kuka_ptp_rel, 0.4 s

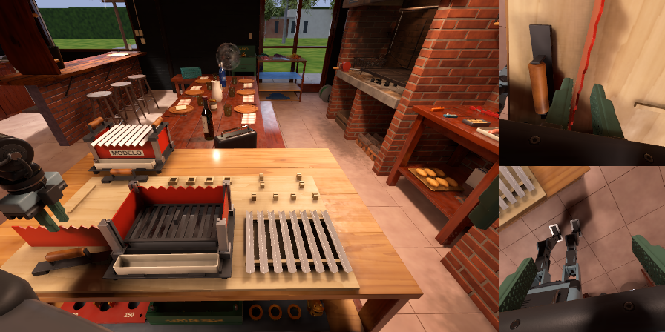R joints -12 137 43 113 -46 83 -133, 350 -253 334, 0 0 -100, 0 -100 0, 110. L joints 117 99 -106 102 -92 92 -69, 301 593 110, 0 0 -100, 96 29 1, 22. Torso joints 511. Base. Head 17 34. Camera 105 26 525, 79 24 -56, 29 -96 0

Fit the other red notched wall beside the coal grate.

R: PTP_REL {A1 -0.33, A2 0.01, A3 -0.13, A4 0.02, A5 -0.08, A6 -0.16, A7 -0.06}
L: PTP_REL {A1 -0.06, A2 -0.06, A3 -5.65, A4 -0.26, A5 -1.19, A6 -5.33, A7 0.08}
SET_torso({t1 1.1})
